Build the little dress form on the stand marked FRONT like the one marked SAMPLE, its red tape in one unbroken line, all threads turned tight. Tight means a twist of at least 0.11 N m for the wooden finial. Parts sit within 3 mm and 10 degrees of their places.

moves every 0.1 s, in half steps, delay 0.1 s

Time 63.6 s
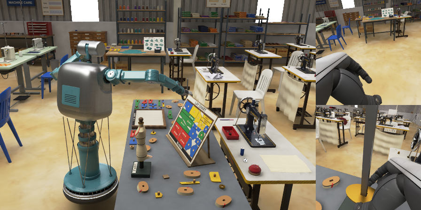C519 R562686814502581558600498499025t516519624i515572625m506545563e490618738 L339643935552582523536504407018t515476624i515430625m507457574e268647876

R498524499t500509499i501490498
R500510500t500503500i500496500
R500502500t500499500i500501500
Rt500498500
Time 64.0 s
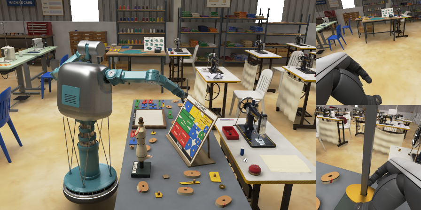C519 R562691814502581558600498499025t516518625i515573625m506545563e491619741 L339643935552582523536504407018t515476624i515430625m507457574e268647876

Rt500498500i500501500
Rt500497500i500501500
Rt500496500i500505500m500500502
Rt500498500m500499506
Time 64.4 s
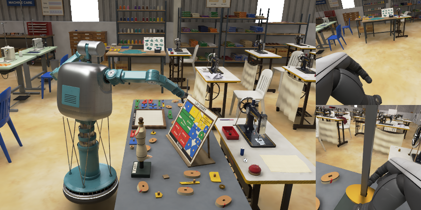C519 R562691814502581558600498499030t516515625i515575626m506545563e491619741 L339643935552582523536504407018t515476624i515430625m507457574e268647876

R500500500m500500506
Rm500500506
Rm500500505
Rt499500500m500499504
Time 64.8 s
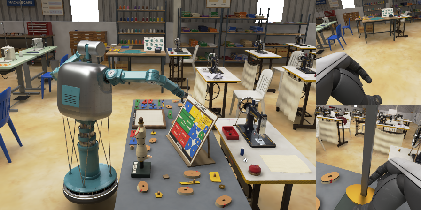C519 R562691814502581558600498499033t516514625i515579625m506544570e491619741 L339643935552582523536504407018t515476624i515430625m507457574e268647876

hold
Rm500500502
Rm500500501
hold
R500494494
R498488490
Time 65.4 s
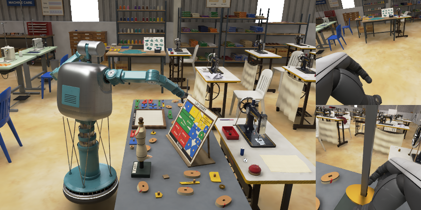C519 R562690813502581558600498499033t515514625i515579625m506543574e491619741 L339643935552582523536504407018t515476624i515430625m507457574e268647876

R493480484
R484476481e478558437
R470474483e466616426
R463472482500498500500e458622438
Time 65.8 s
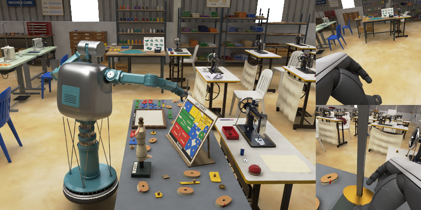C519 R560686810502581558600498499033t515514625i515579625m506543574e488624733 L339643935552582523536503407018t515476624i515430625m507457574e268647876

R450464481500494500500e458592454
R433456477500492500500
R419446478502490501500
R414438484502488501500
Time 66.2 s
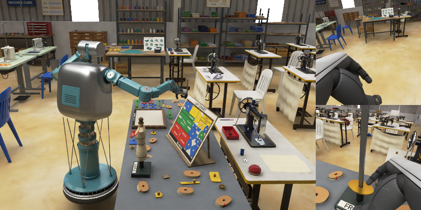C519 R548678806500581558600498503033t515514625i515580625m506543574e479646721 L339643935552582523536503407018t515476624i515430625m507457574e268648876

R413436494502484501500
R414432506502480501500
R417428514502478501500
R418424519500478503500
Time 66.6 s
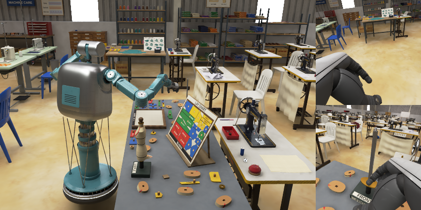C519 R529663805494581559599497514033t515514625i515580625m506543574e472652715 L339643935552582523536504407018t515476624i515430625m507457574e268648876

R417428524499478502500e513476503
R414432527497478500500e518472507
R413442526497480500500e518476510
R415452522499484502500e516478509
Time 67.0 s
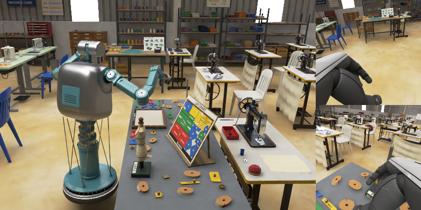C519 R512648809486581556596497529033t515514625i515580625m506543574e473649715 L339643935552582523536504407018t515476624i515430625m507457574e268647876

R430464517499490502500
R453478512
R474488506
hold
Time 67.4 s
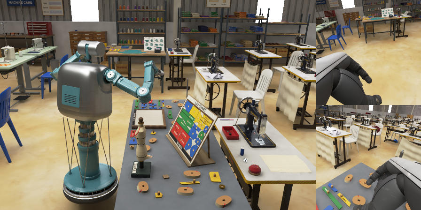C519 R499642812482582555594497534033t515514625i515580625m506543574e476646717 L339643935552582523536504407018t515476624i515430625m507457574e268648876

hold
hold
R497500503502498501500
R489498509502494504500
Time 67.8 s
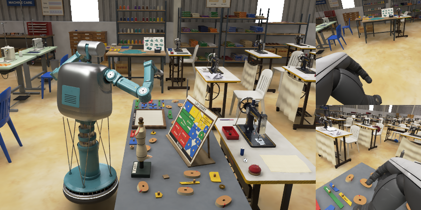C519 R498642812482582555594498535033t515514625i515580625m506543574e476645717 L339643935552582523536504407018t515476624i515430625m507457574e268648876

R476496522506486508500e505504510
R459488536512476513500e510508519
R443480546517466520500e513512524
R430468551522460524500e517510530
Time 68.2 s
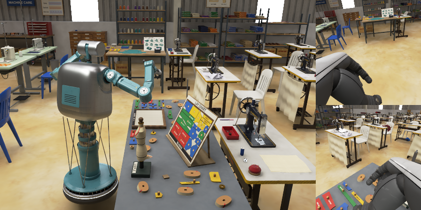C519 R491640818469576557589502546033t515514625i515580625m506543574e477646719 L339643935552582523536504407018t515476624i515430625m507457574e268647876

R423456550528456526500e517508533
R420444545529456527500e518506534
R424436537529458527500e518502534
R431434528529462525500e515500531
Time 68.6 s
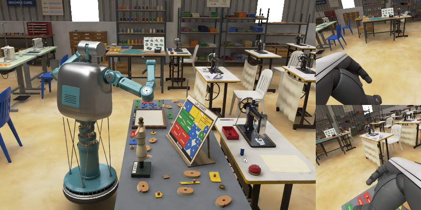C519 R474629828439557555569505572033t515514625i515580625m506543574e481647726 L339643935552582523536504407018t515476624i515430625m507457574e268648876

R442438519526466522500e514500530
R456446512520474520500e512498526
R471460507515482516500
R483476504509490511500
